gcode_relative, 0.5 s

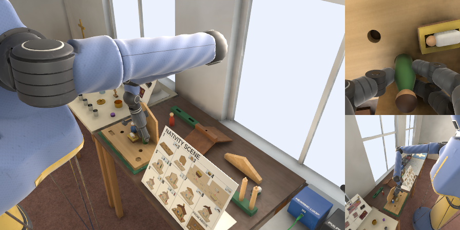R 595 -4 74, 18 -7 -98, 48 88 3, 20, tips 0 -21 176, 15 22 178, -15 21 178. Base. Camera -199 -813 1048, 63 50 -60, 61 -79 -1

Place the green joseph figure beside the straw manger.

G91 G1 X0.2 Y0.2 Z-0.5 A0.0 B0.0 C0.0 S26.8
M100 (thumb) 0.0 -16.5 4.5
M100 (index) 0.0 15.4 3.1
M100 (middle) 0.0 14.5 3.8
